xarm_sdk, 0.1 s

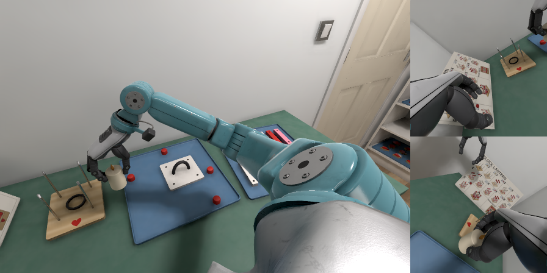R 514 -260 162, -1 0 -100, 60 80 -1, 35, tips 16 22 124, 24 72 125, 6 72 126. L 483 69 225, 0 1 -100, -99 16 0, 50, tips 15 -14 124, 21 -79 125, 4 -79 125. Base. Head -59 37. Camera 120 -74 559, 41 -68 -60, -86 -52 0
right.set_servo_cartesian([514.2, -259.5, 162.0, -179.6, -0.3, 143.2])
right.set_gripper_position(309)
right.move_thumb(15.9, 22.0, 124.3)
right.move_index(23.6, 71.8, 125.3)
right.move_middle(6.0, 71.9, 125.6)
left.set_servo_cartesian([482.7, 68.7, 224.8, 179.9, 0.3, -99.0])
left.set_gripper_position(444)
left.move_thumb(15.0, -14.2, 124.0)
left.move_index(20.9, -79.5, 125.1)
left.move_middle(3.7, -79.4, 125.5)
base.move(0.0, 0.0, 0.0)
head.move(-58.9, 37.2)

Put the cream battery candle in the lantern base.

right.set_servo_cartesian([557.8, -236.6, 183.6, -179.7, -0.3, 145.4])
right.set_gripper_position(177)
right.move_thumb(16.5, 36.0, 121.4)
right.move_index(22.7, 64.0, 123.7)
right.move_middle(6.0, 63.3, 123.3)
left.set_servo_cartesian([482.7, 68.7, 224.8, 179.9, 0.2, -99.0])
left.set_gripper_position(443)
left.move_thumb(15.2, -14.0, 124.0)
left.move_index(20.9, -79.7, 125.1)
head.move(-58.8, 37.2)
